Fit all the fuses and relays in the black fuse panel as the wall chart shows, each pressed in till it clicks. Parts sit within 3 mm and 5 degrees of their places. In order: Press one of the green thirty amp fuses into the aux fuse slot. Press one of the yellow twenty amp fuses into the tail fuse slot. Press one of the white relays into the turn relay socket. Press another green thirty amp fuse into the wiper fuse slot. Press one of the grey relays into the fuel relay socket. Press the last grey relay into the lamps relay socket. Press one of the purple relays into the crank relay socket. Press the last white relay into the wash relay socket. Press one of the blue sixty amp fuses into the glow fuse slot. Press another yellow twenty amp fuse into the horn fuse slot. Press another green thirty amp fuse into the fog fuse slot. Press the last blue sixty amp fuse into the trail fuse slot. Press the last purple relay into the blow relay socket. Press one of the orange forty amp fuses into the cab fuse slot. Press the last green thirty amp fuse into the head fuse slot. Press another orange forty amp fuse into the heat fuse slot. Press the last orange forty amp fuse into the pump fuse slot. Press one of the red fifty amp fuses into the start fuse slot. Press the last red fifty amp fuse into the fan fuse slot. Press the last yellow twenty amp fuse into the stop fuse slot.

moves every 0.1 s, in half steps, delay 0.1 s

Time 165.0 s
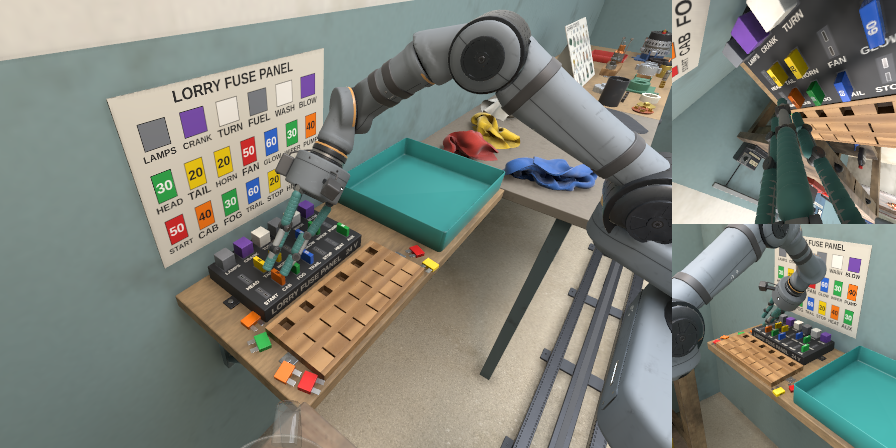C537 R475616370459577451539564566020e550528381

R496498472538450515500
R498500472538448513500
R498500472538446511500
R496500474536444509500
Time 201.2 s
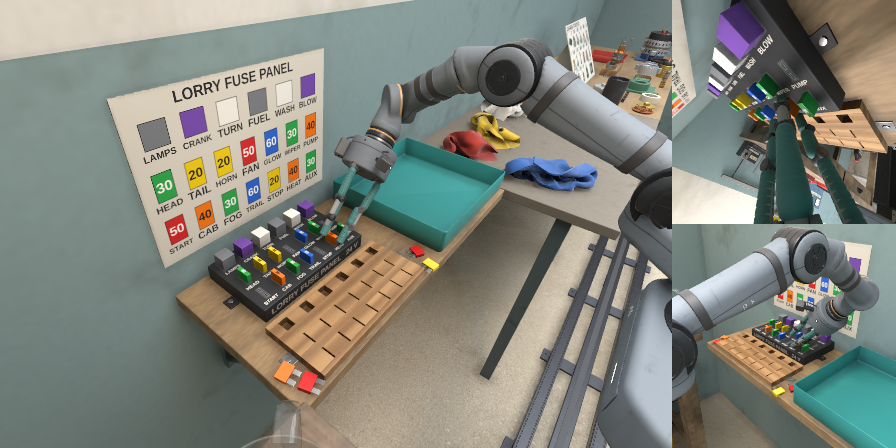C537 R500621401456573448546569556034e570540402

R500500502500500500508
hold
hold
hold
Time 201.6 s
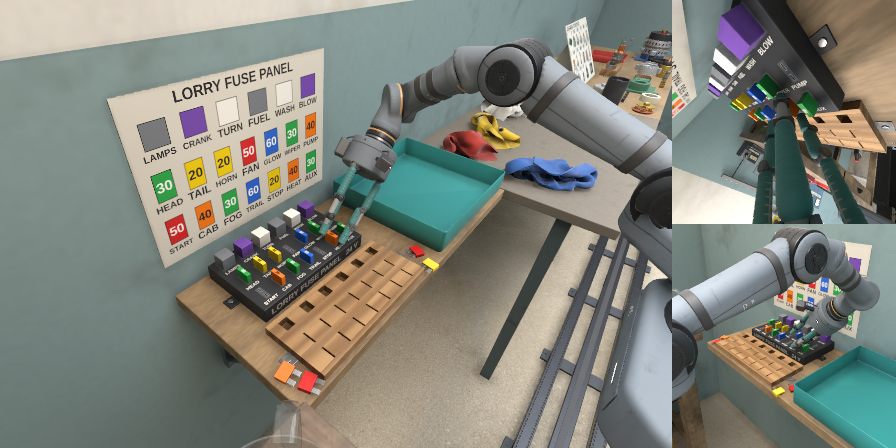C537 R500621401456573448546569556042e570540402

hold
R500486500
R499472496500500498460
R495458482501506492460
R493454465500512486460
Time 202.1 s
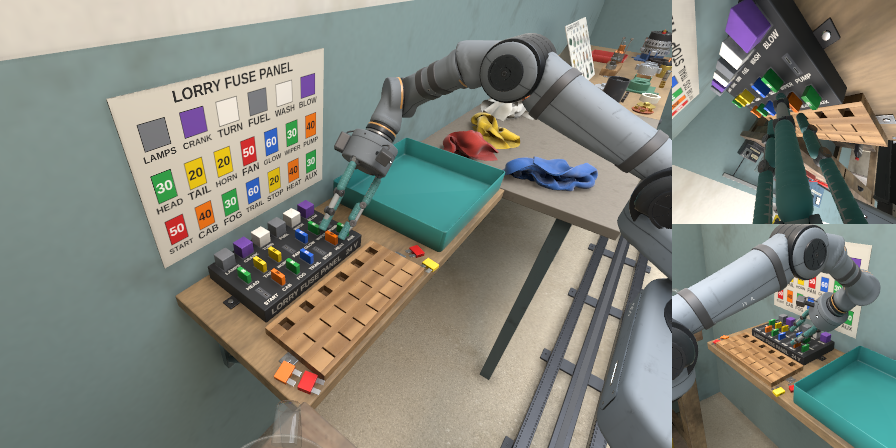C537 R500617400456573448548568556038e570539402

R488466441501522476500
R483486424501530467500
R480496414503536463500
R480498414505540461500
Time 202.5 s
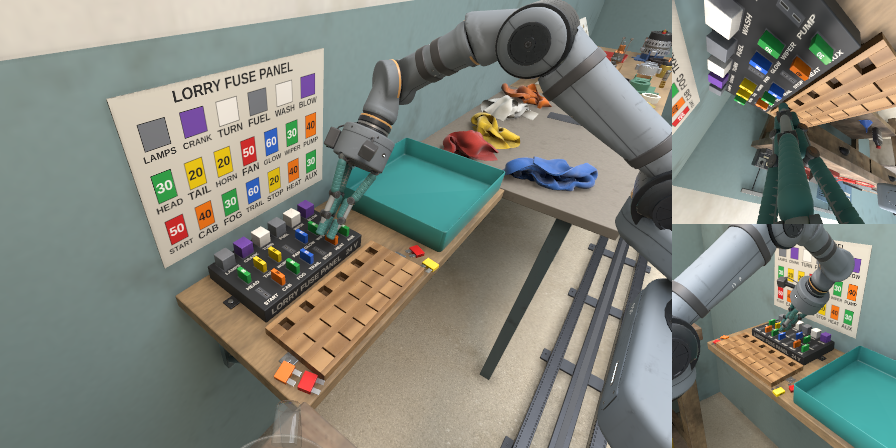C537 R497611387462581456569557545005e568526391

R480498414505544463500
R479500412505544465500
R481500412507546467500e465476422
R480500414509548466500e462482420
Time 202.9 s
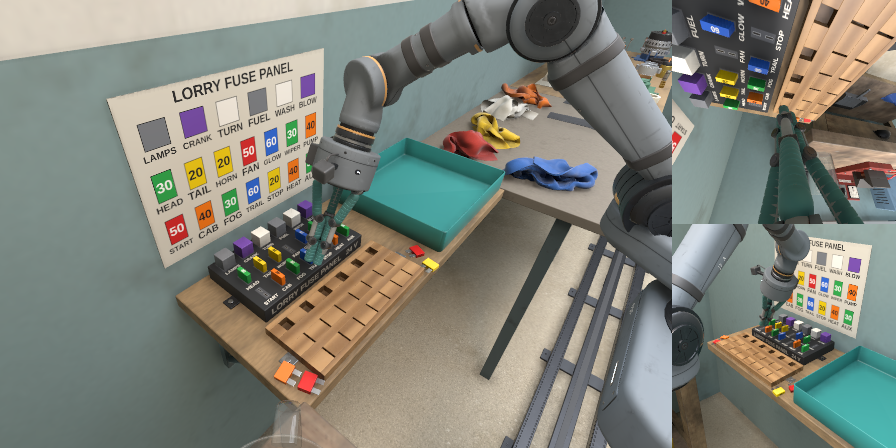C537 R491611366475592471594531516002e560515370

R482502414512548468500e456488419
R480508414514550472500
R479520412514550474500
R480534414517550475500
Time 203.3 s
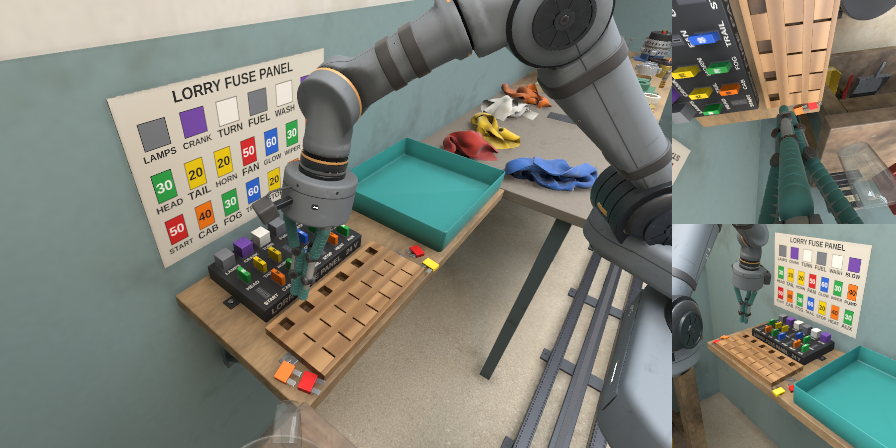C537 R487612349486598485598512487001e552514357

R481550420517546479500
R481562426516540486500
R488560447511528492500
R494550469506516497500
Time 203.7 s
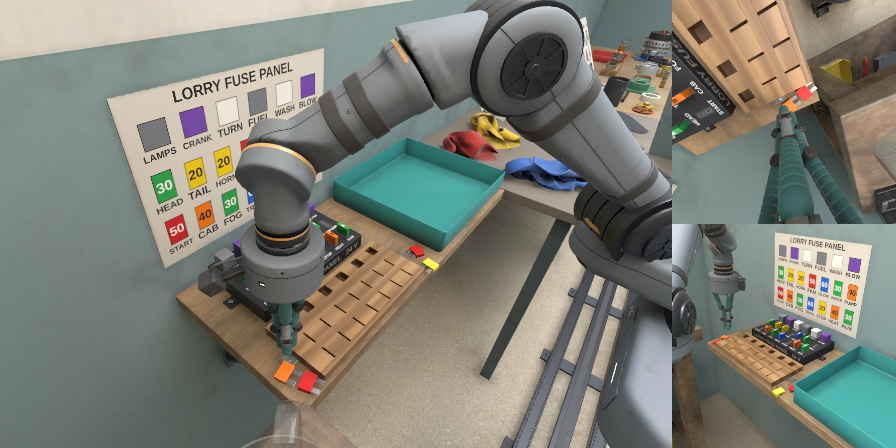C537 R483625332499600500590501457001e535522337

R498534488
R499522496500502500500
R500510500
R500504500
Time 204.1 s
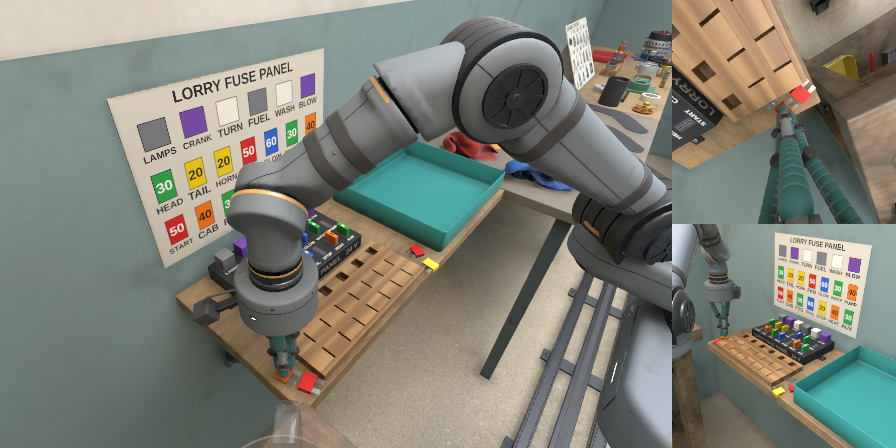C537 R482630330499600501589501454001e533525335

hold
hold
hold
R500496500
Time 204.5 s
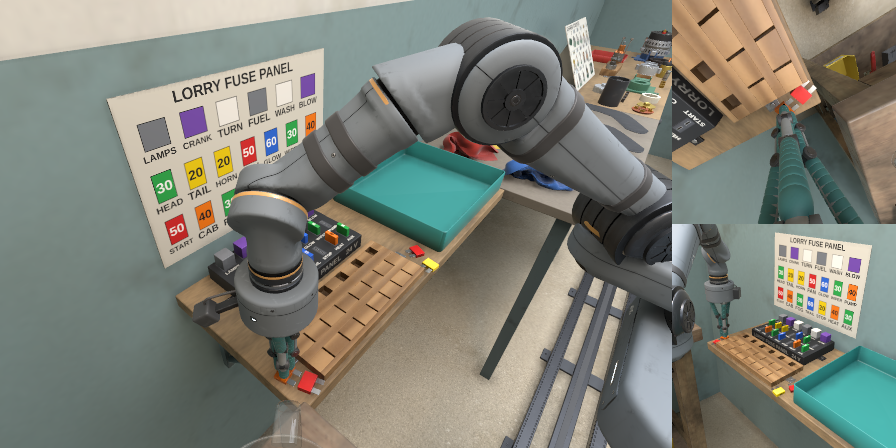C537 R482630330499600501589501454001e533525335

R500492500
hold
hold
hold
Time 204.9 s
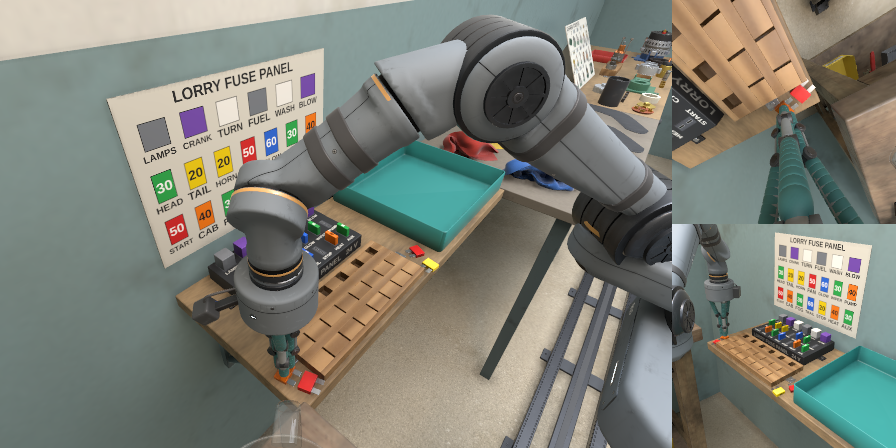C537 R482629330499600501589501454001e533525335

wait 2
R500508500
R500516500498500500500
R500514500
R500508502
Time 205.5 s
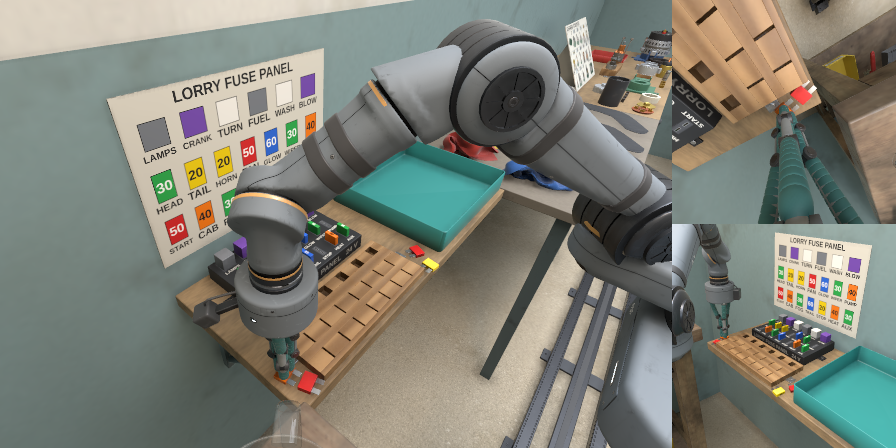C537 R482631330499600500589501454001e533525335

R493510505
R485512508
R476512514
R470514518
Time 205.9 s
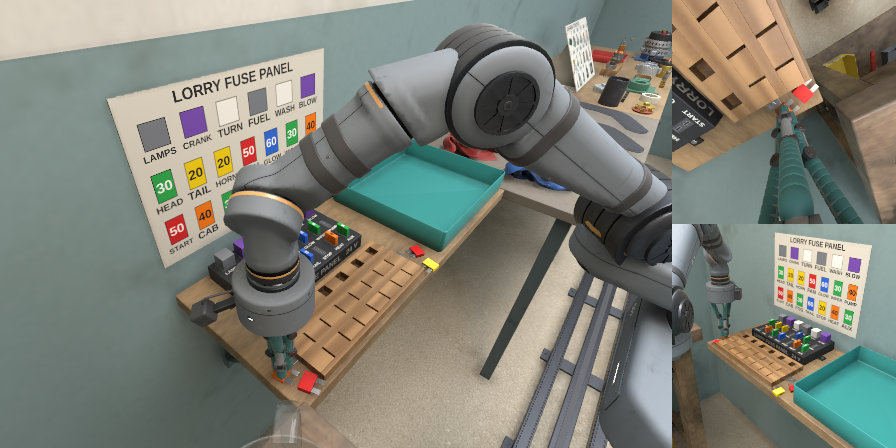C537 R480631331500600500589500453001e531527336

R472514518
R476514516
R483514510
hold
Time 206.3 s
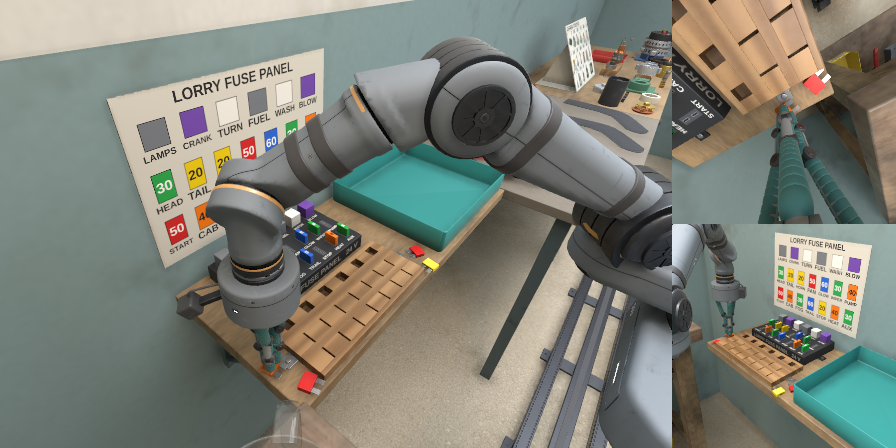C537 R477631333500600500588500453001e528529336

R493512505
hold
hold
R495502505
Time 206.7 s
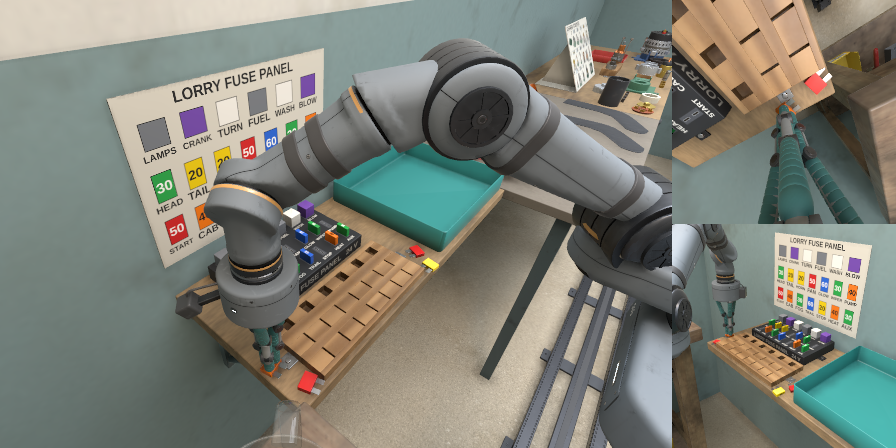C537 R476631333500600500588500453001e528530336

R493492505500498502540
R491484505500498500540
R487482506500498500540
R485490506
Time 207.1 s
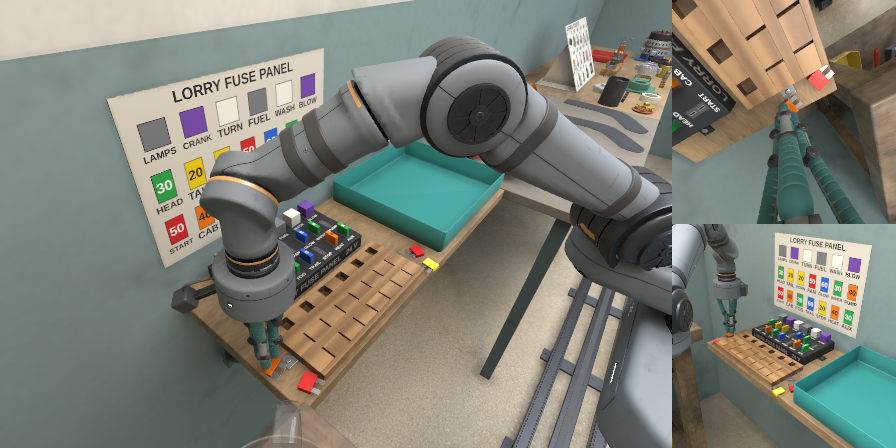C537 R475629334499600500589501454013e528529337

R485498506502498500500
R490504503
R496506501
R500506502
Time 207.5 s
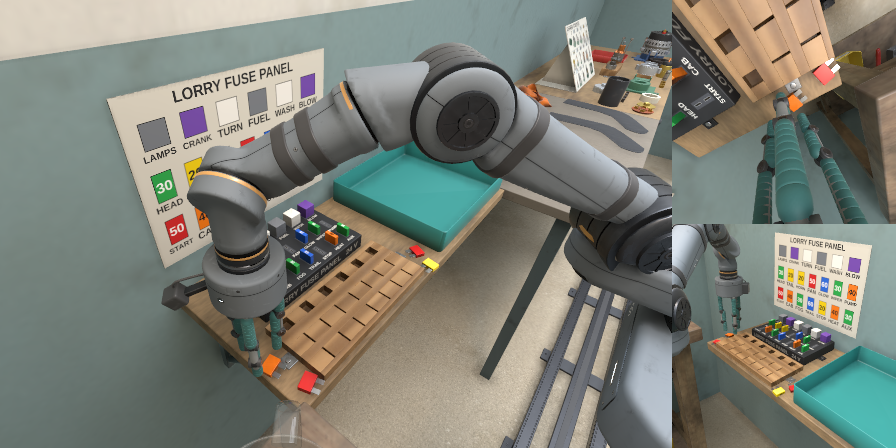C537 R472629335500600501590501455043e526531336

hold
R500502500
hold
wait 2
R504504499498506502500
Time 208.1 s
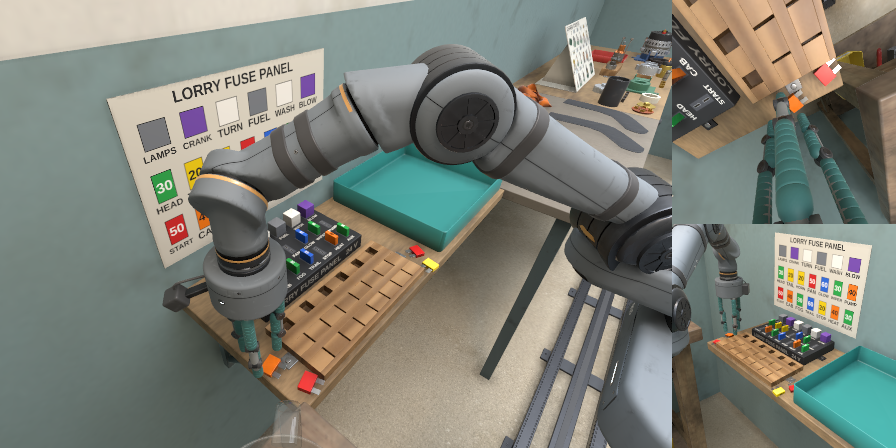C537 R472629335500600501590501455043e526531336

R508508497498510502500
R508514497500508500500
R504516497500502500491
R500514500500500500500
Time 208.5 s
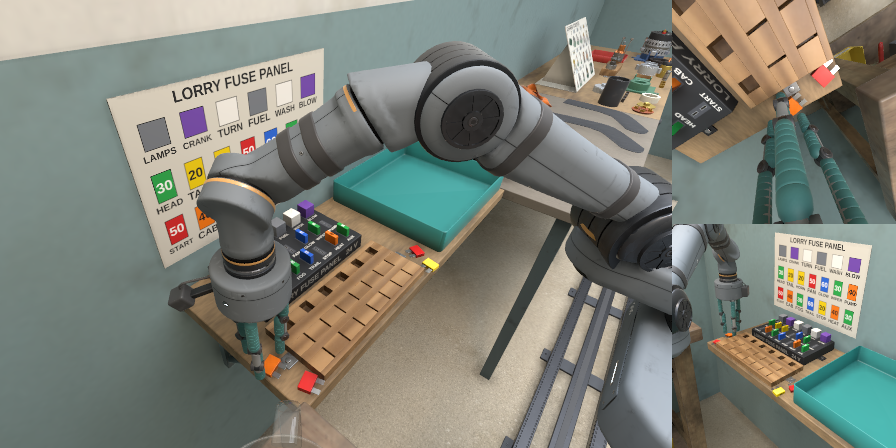C537 R473631335499600500587501451043e527531337

hold
R498504500
hold
hold
hold
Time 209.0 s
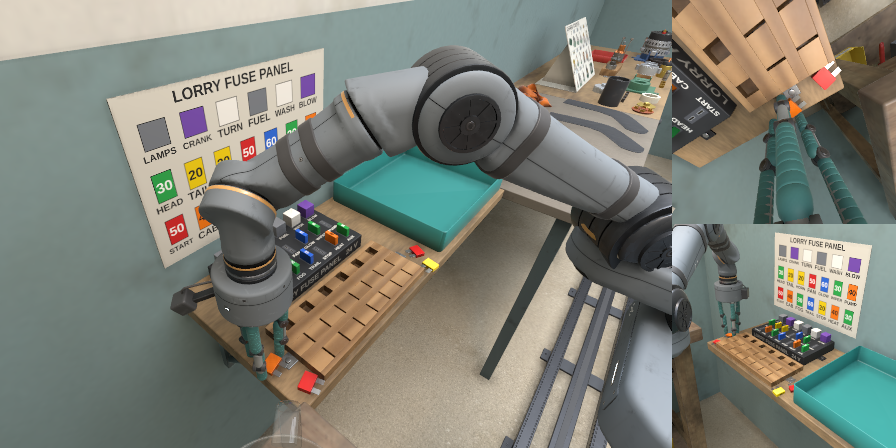C537 R474632335499600500587501451036e527531337

hold
R498486498
R496466499
R493442505497492505500
R490428514493482507500
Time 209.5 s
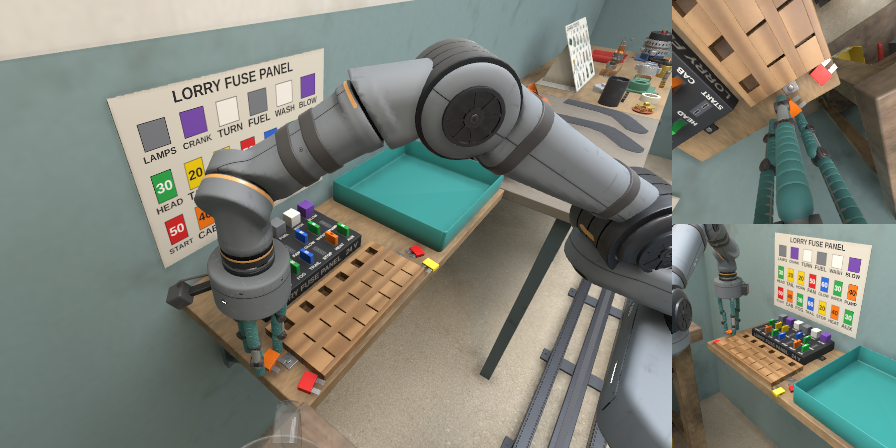C537 R473628335499600500588501452035e527530337

R483444525489468510500
R474472532486454516500
R471492536483448521500
R471498536483446525500
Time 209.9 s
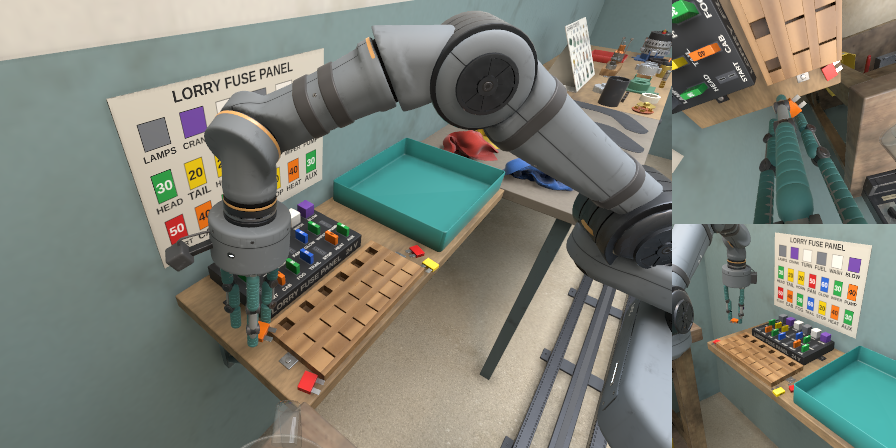C537 R469618340490599490597508477035e532525343

R471500536486444528500
R469500537488444530500
R469502537491446534500e513534561
R469502537491446536500
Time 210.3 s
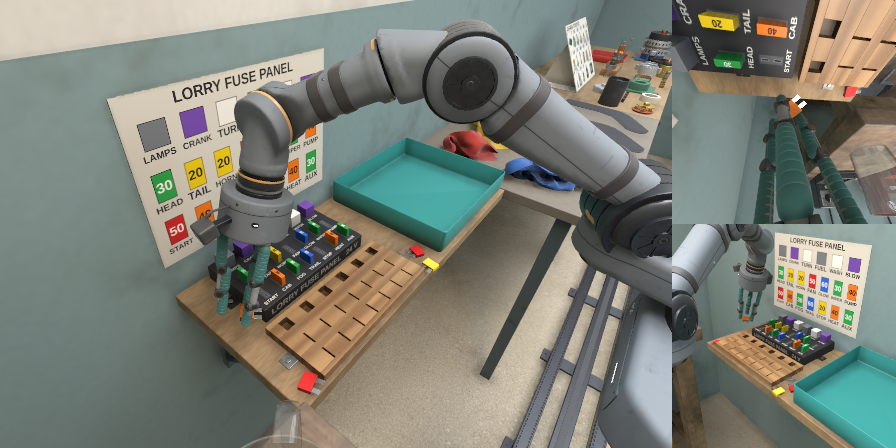C537 R462618349476593473593530520035e535531358

R473500536493446537500
R471500536495450539500
R471502534495454539500
R473502534497458537500
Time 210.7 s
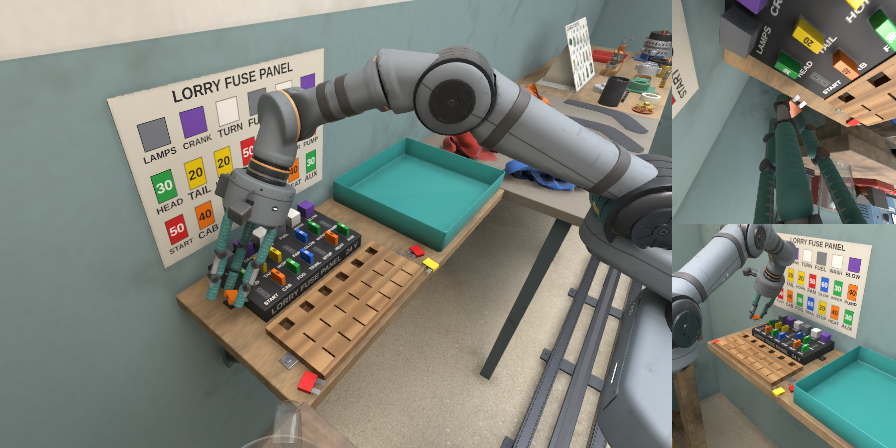C537 R456618357464584458568554550035e536540370

R477506525498470529500
R484510514501482520500
R493516505501490510500
R498518502
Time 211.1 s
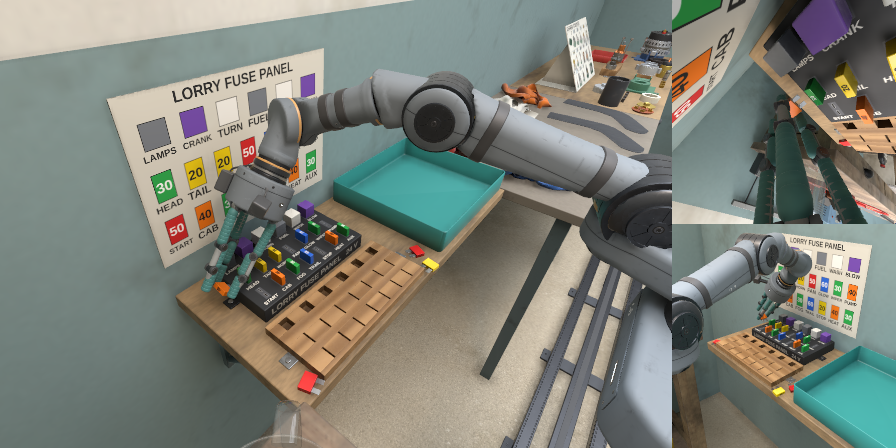C537 R453620361460578452550563560035e535548375

R500514502
hold
R500500500
hold
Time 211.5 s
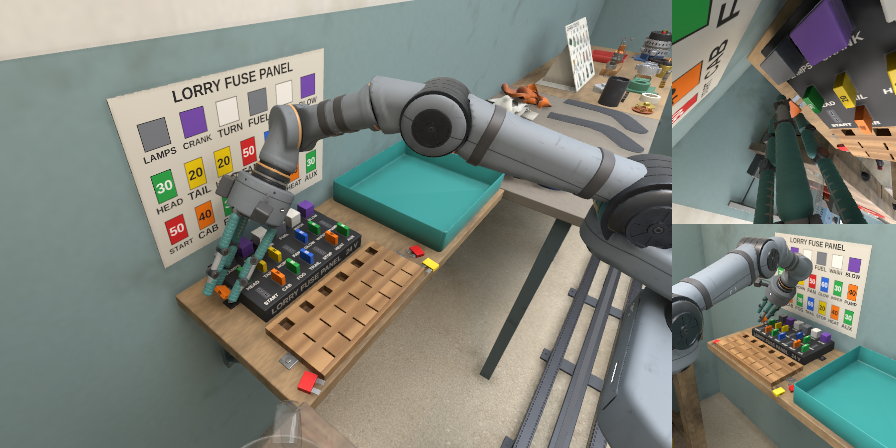C537 R453622361460578452550563560035e535549375

hold
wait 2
R505498505500502500500
R507496509
R510494513
